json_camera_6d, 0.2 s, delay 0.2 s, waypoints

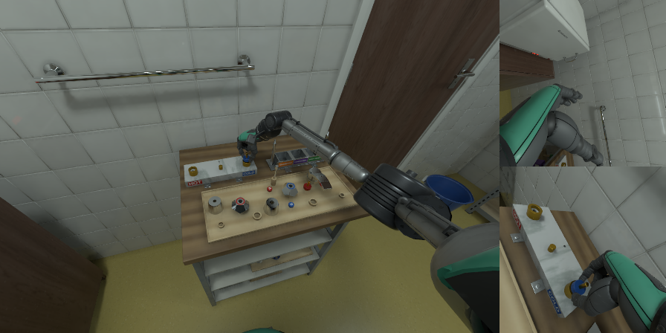R -11 -36 737, -3 72 70, -75 -47 46, 12, tips 17 28 124, 16 65 125, 7 45 70, -10 42 62, -22 41 56. L -511 82 52, 26 -78 57, 87 -7 -49, 96, tips 15 12 123, 21 -106 124, 4 -106 125, -13 -107 122, -28 -104 102. Base. Head -16 38. Camera 549, 3 -72 -69
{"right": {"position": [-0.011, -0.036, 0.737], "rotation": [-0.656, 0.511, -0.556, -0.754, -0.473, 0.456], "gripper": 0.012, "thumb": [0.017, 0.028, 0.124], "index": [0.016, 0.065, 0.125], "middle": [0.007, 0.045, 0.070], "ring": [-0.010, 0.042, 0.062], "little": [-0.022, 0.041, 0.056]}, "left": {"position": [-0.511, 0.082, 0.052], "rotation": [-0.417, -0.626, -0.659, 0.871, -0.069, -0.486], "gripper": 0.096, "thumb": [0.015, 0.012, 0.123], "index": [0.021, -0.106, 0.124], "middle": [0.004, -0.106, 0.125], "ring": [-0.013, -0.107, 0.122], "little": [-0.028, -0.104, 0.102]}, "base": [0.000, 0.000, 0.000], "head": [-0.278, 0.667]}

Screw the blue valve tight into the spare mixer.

{"right": {"position": [-0.011, -0.036, 0.737], "rotation": [-0.661, 0.508, -0.552, -0.749, -0.478, 0.459], "gripper": 0.019, "thumb": [0.013, 0.024, 0.124], "index": [0.019, 0.070, 0.125], "middle": [0.007, 0.045, 0.069], "ring": [-0.010, 0.042, 0.062], "little": [-0.021, 0.041, 0.055]}, "left": {"position": [-0.511, 0.083, 0.052], "rotation": [-0.417, -0.626, -0.659, 0.872, -0.070, -0.485], "gripper": 0.096, "thumb": [0.015, 0.012, 0.123], "index": [0.021, -0.106, 0.124], "middle": [0.004, -0.106, 0.125], "ring": [-0.013, -0.107, 0.122], "little": [-0.028, -0.104, 0.102]}, "base": [0.000, 0.000, 0.000], "head": [-0.261, 0.664]}
